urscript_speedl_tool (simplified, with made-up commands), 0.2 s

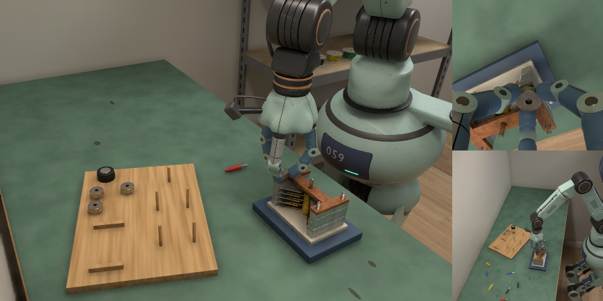R 110 398 601, 0 100 0, 42 0 91, 19, tips 0 -16 146, 16 9 147, -15 8 146. Base. Camera 497, 2 52 86, 100 -3 0

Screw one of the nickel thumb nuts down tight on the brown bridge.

speedl(in_tool([0.000, 0.000, 0.000, 0.00, 0.00, 0.00]), a=5)
rq_move(248)
set_thumb([0.000, -0.011, 0.006])
set_index([0.019, 0.008, 0.011])
set_middle([-0.009, 0.005, 0.006])
set_base([0.000, 0.000, 0.00])
